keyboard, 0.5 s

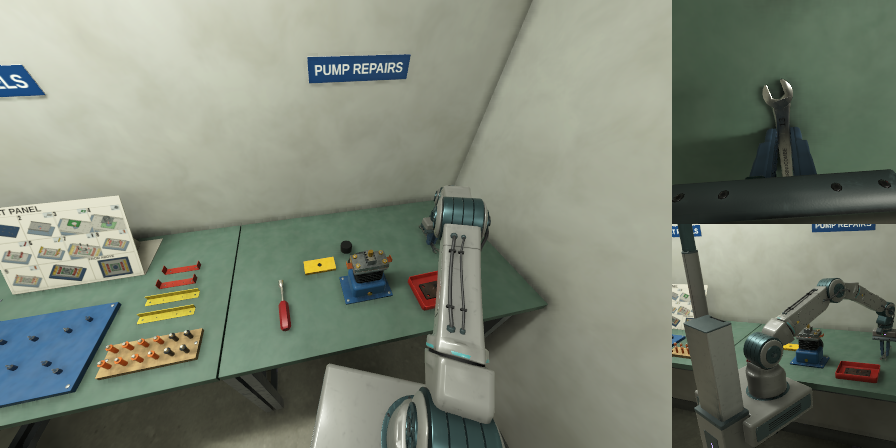R 407 707 650, 4 100 -2, -99 3 -12, 13. Base. Head 11 43. Camera 724, 0 68 73, 100 0 0

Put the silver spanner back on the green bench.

> f5 s1 x13
